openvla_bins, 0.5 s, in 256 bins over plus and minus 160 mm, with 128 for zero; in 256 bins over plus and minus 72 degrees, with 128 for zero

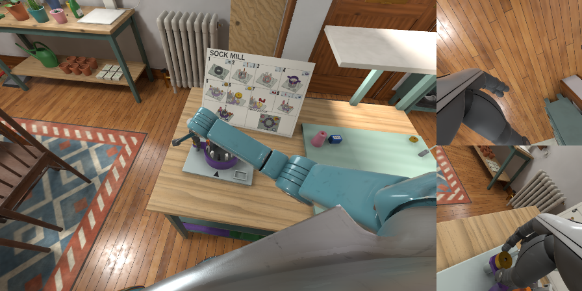R -86 -19 719, 0 60 80, -30 -77 57, 18, tips 10 23 125, 21 67 126, 6 45 69. L -248 861 347, 15 92 -36, 18 -39 -90, 96, tips 15 12 123, 21 -106 124, 4 -106 125. Base. Head -21 54. Camera 1427, 0 -59 -81

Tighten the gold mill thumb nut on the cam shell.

128 128 128 128 128 128 0 131 140 127 127 116 126 128 128 128 128 128 128 128 128 128 255 128 128 128 128 128 128 128 128 128 128 128 128 128 128
